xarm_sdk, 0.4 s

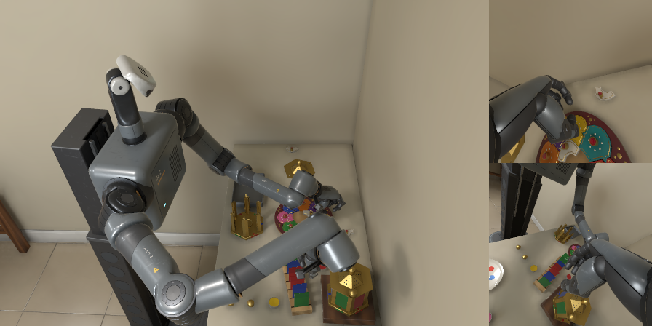R 562 -190 1085, 0 0 -100, -50 87 0, 21, tips 17 28 124, 25 66 125, 6 65 124, -13 40 66. L 605 221 851, 2 0 -100, -77 -64 -2, 10, tips 17 -28 108, 26 -64 109, 6 -44 75, -13 -40 66. Base. Camera 590 -847 2050, -19 72 -67, 98 20 -6
right.set_servo_cartesian([561.6, -189.7, 1085.5, -180.0, 0.2, -150.3])
right.set_gripper_position(187)
right.move_thumb(17.1, 27.9, 123.8)
right.move_index(25.2, 65.9, 124.5)
right.move_middle(5.6, 65.0, 124.2)
right.move_ring(-13.1, 40.2, 66.4)
left.set_servo_cartesian([604.9, 220.5, 850.7, -179.0, -0.6, -50.3])
left.set_gripper_position(87)
left.move_thumb(17.3, -27.8, 107.8)
left.move_index(25.5, -64.3, 108.9)
left.move_middle(5.6, -43.9, 74.5)
left.move_ring(-13.1, -40.2, 66.4)
base.move(0.0, 0.0, 0.0)

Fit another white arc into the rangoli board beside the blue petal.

right.set_servo_cartesian([561.5, -189.9, 1085.5, -180.1, 0.2, -150.3])
right.set_gripper_position(190)
right.move_thumb(16.9, 27.4, 123.5)
right.move_index(25.3, 65.8, 124.5)
right.move_ring(-13.3, 40.2, 66.5)
left.set_servo_cartesian([667.3, 188.9, 821.9, -180.4, 0.2, -30.9])
left.set_gripper_position(88)
left.move_thumb(17.4, -27.8, 107.9)
left.move_index(25.2, -64.4, 108.8)
left.move_middle(5.6, -43.9, 74.6)
left.move_ring(-13.2, -40.2, 66.0)
